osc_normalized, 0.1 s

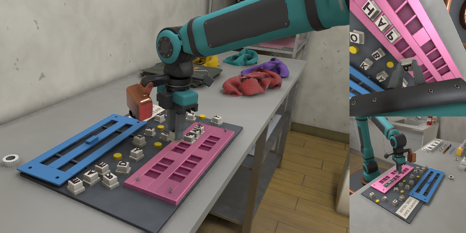R 583 -31 76, 0 0 -100, -98 21 0, 22. Camera 117 527 437, 59 -70 -40, -75 -66 4

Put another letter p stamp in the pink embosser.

[-0.004, -0.042, -0.025, -0.001, -0.001, 0.108, 1.00]
